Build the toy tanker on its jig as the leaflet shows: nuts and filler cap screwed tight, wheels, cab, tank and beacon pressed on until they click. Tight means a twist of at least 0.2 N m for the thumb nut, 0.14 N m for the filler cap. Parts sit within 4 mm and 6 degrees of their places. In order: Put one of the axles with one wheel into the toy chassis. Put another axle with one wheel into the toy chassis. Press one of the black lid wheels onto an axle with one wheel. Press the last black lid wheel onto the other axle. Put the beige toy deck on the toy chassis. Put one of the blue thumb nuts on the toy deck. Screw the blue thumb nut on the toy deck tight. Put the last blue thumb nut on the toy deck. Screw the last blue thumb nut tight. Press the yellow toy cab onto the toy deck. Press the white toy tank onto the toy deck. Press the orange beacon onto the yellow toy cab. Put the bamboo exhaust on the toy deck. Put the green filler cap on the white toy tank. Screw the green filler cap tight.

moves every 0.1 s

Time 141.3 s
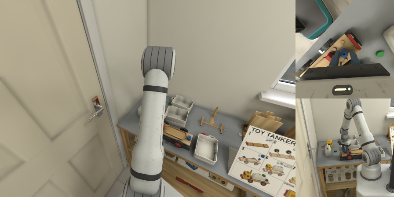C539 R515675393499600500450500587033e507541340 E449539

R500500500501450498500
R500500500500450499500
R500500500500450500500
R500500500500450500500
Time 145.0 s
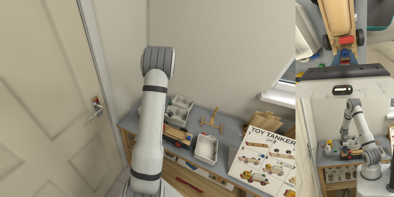C539 R515675393500600500446500416024e506541340 E449539

R499500501501554500500
R499500502501555500500
R500500502500555500500
R500500502501554500500
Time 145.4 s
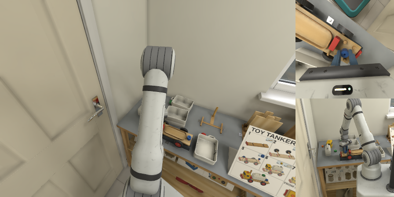C539 R515675393500600499400500493024e506541340 E449539

R500500502501554500500
R500500502500554500500
R500500502500554500500
R501500501501555500500
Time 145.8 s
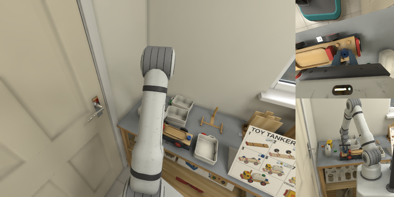C539 R515675393500600499420500560024e506541340 E449539

R501500501501555500500
R501500501500554500500
R501500501500554500500
R501500501500554500500
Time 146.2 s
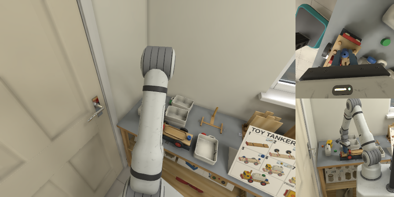C539 R515675393500600500500500600024e507541340 E449539

R501500501500554500500
R501500500500555500500
R501500500500555500500
R501500500500554500500
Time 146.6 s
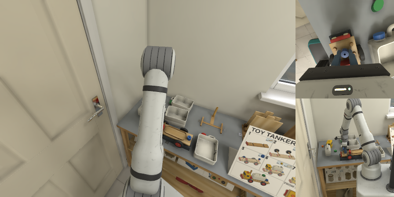C539 R515675393500600500574500568024e507541340 E449539

R500500500500554500500
R500500500500551500500
R500500500500532500500
hold
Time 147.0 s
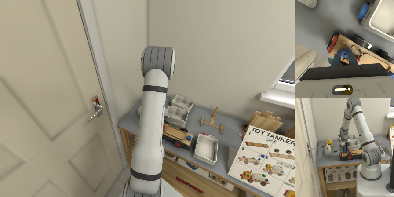C539 R515675393500600500600500507024e507541340 E449539

hold
R500500500500500500500
hold
R500500500500499500510
R500500500500494500509
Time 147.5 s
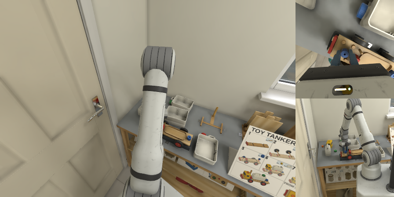C539 R515675393500600500600500507031e507541340 E449539

R500499500500486500500
R500499500500468500500
R500499500500451500500
R500499500500443500500
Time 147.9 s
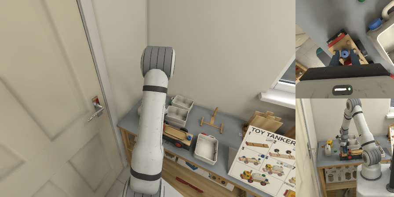C539 R515675393500600500581500559033e506541340 E449539

R500499500500441500500
R500500500500441500500
R500500500500442500500
R500500500500442500500
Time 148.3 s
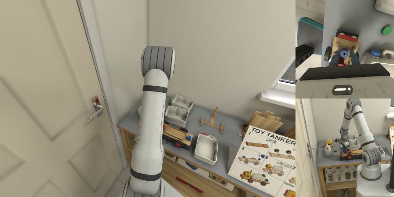C539 R515675393500600500517500599033e506540340 E449539

R500500500500442500500
R500500500500442500500
R500500500500441500500
R500500499500441500500
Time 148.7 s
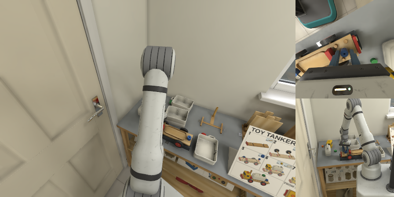C539 R515675393500600500426500567033e506540340 E449539

R500500499500442500500
R500500500500442500500
R500500500500441500500
R500500500500441499500
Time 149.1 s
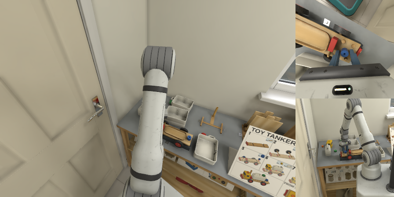C539 R515675393500600500401500486033e507540340 E449539

R500499500500442499500
R500499500500442500500
R500500500500441500500
R500500500500441500500
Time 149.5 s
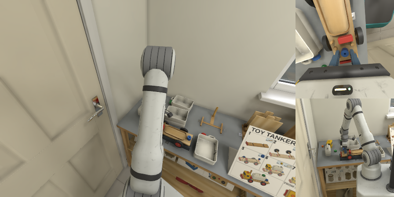C539 R515675393500600500449500414033e506540340 E449539

R500500500500442500500
R500500500500442500500
R500500500500441500500
R500500500500441500500
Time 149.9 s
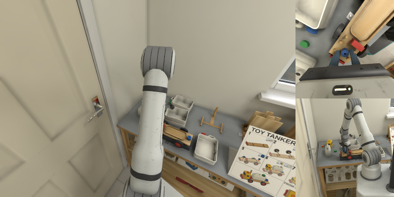C539 R515675393500600500523500403033e506540340 E449539

R500500500500442500500
R500500500501442500500
R500500500501446500500
R500499500500466500500
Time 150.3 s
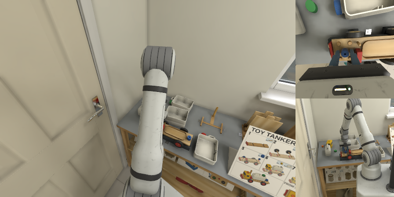C539 R515675393500600500589500454033e507540340 E449539

R500499500500488500500
R500500500500498500500
hold
R500500500500501500483
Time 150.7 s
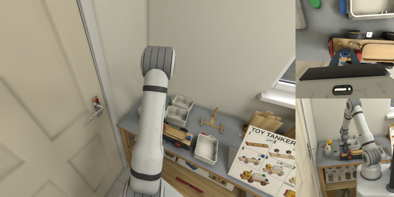C539 R515675393500600500593500464033e506540340 E449539

R500500500500506500500
R500500500500514500500
R500500500500531500500
R500500500500546500500
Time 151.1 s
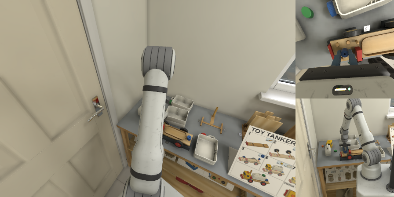C539 R515675393500600500576500435023e507540340 E449539

R500500500500553500500
R500500500500554500500
R500500500500554500500
R500500501500555500500
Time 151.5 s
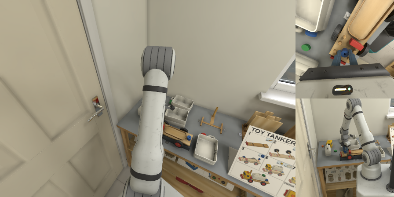C539 R515675393500600500504500400023e506540340 E449539

R500500501500555500500
R500500501500554500500
R500500501500554500500
R500500501500555500500
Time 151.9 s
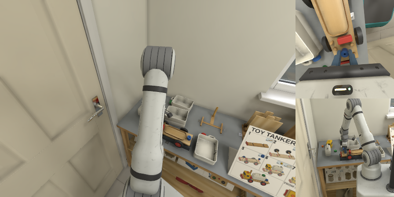C539 R515675393500600500437500422023e506540340 E449539

R500500501500555500500
R500500501500554500500
R500500501500554500500
R500500501501555500500
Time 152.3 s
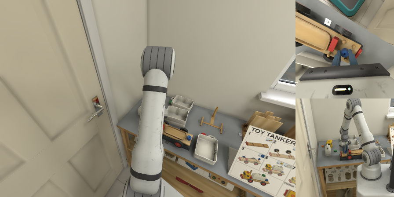C539 R515675393500600500400500504023e506541340 E449539

R500500501501555500500
R500500501500554500500
R500500501500554500500
R500500501501554500500
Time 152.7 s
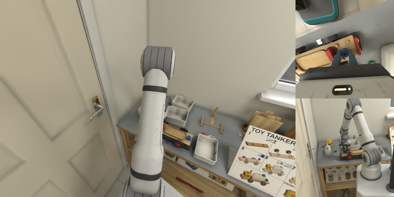C539 R515675393500600500427501569023e506541340 E449539

R500500501501555500500
R500500501500555500500
R500500501500554500500
R500500501501554500500
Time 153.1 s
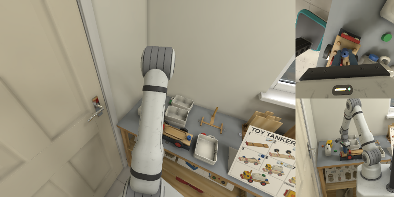C539 R515675393500600499511501599023e506541340 E449539

R500500501501555500500
R500500500501555500500
R500500500501554500500
R500500500500554500500
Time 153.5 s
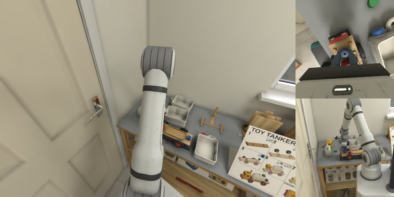C539 R515675393500600500580500559023e506541340 E449539

R500500500500554500500
R500500500500551500500
R500500500500532500500
hold
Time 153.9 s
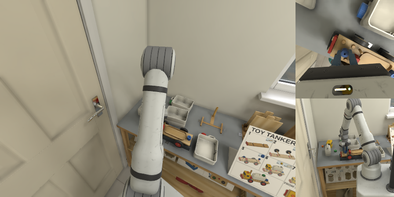C539 R515675393500600500600500506023e507541340 E449539

R500500500500502500500
hold
hold
R500500500500494500510
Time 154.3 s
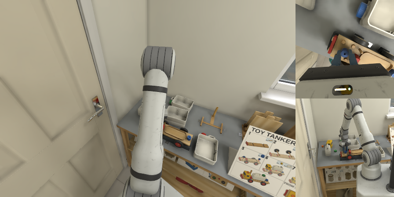C539 R515675393500600500600500505023e507541340 E449539

R500500500500485500500
R500499500500467500500
R500499500500450500500
R500499500501443500500
